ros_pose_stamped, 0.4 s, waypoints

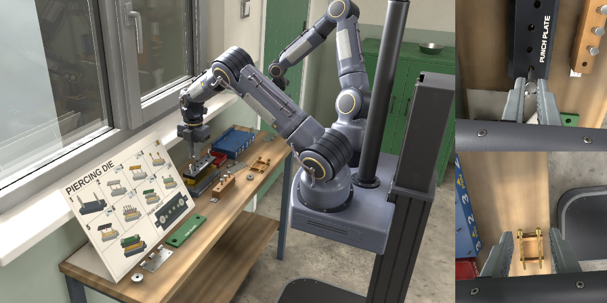R 401 -339 172, 0 0 -100, -100 1 0, 40. L 562 42 148, 0 0 -100, -100 1 0, 12. Base. Camera -135 1178 862, 39 -79 -46, -89 -45 1
right_pose: {position: {x: 0.4006, y: -0.3386, z: 0.1718}, orientation: {x: 0.705, y: -0.710, z: 0.000, w: 0.000}}
right_gripper: {position: 0.0401}
left_pose: {position: {x: 0.5620, y: 0.0418, z: 0.1481}, orientation: {x: -0.705, y: 0.710, z: 0.002, w: 0.001}}
left_gripper: {position: 0.0121}
base: {forward: 0.0000, left: 0.0000, turn_left: 0.000}

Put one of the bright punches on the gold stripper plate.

right_pose: {position: {x: 0.4006, y: -0.3387, z: 0.1717}, orientation: {x: 0.705, y: -0.709, z: 0.002, w: 0.001}}
left_pose: {position: {x: 0.5615, y: 0.0421, z: 0.1256}, orientation: {x: -0.705, y: 0.710, z: -0.002, w: 0.002}}
left_gripper: {position: 0.0010}
base: {forward: 0.0001, left: -0.0003, turn_left: 0.000}
